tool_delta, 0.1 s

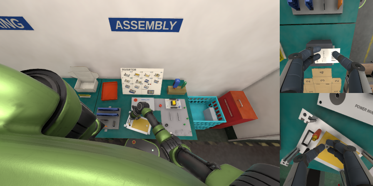R -39 960 262, 0 100 0, 93 0 37, 3, tips 0 -12 145, 12 7 146, -12 9 147. L -556 866 249, 0 100 0, -14 0 -99, 29, tips 0 24 145, 12 -22 146, -12 -22 146. Base. Camera 1015, 0 87 49, 100 0 0

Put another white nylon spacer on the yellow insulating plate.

R500501505500500500497t500504499i500498499m500496499 L500500500500500500501t500500500i500500500m500500500 B500500500
